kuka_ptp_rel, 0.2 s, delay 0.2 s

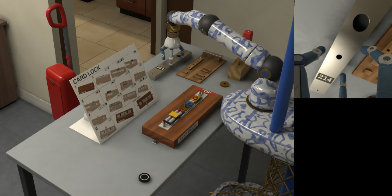R joints 1 68 -34 50 33 69 152, 668 -155 42, 0 0 -100, -100 0 0, 91, tips 0 -54 146, 46 27 146, -47 27 146. Torso joints 580. Base. Camera -456 1498 1151, 51 -65 -56, -79 -62 0

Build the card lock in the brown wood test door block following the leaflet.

PTP_REL {A1 0.04, A2 0.18, A3 0.02, A4 -0.27, A5 0.01, A6 0.06, A7 0.10}
GRIP(90.7)
SET_thumb({thumb_x 0.0, thumb_y 1.6, thumb_z 0.2})
